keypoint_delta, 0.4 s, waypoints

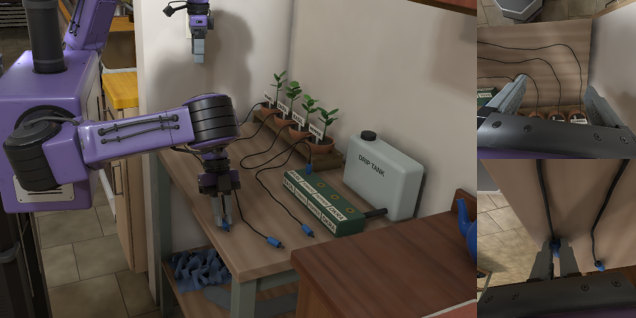R -11 678 1000, 15 91 -39, 93 0 37, 15. L -110 383 1455, 0 100 0, -16 0 99, 94. Base. Camera 696, 2 45 89, 100 -4 0

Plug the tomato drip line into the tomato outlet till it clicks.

R516434489521515551495509533 L499500501 B500500499
